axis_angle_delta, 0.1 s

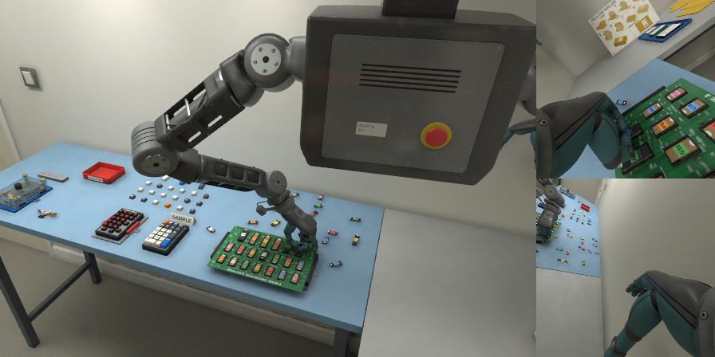R 353 -382 308, 1 -1 -100, 64 77 0, 96, tips 15 -12 123, 21 106 124, 4 106 125, -13 107 122. L 156 175 29, 0 0 -100, 11 99 0, 2, tips 17 -33 107, 18 -57 108, 7 -43 74, -10 -40 66. Base. Camera -721 81 803, 83 19 -52, 23 -97 1

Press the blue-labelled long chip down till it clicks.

left position: 0.0 0.0 -1.0; gripper: 0.0; thumb: 0.0 -0.4 0.0; index: 0.0 0.1 0.0; middle: 0.0 0.0 0.0; ring: 0.0 0.0 0.0
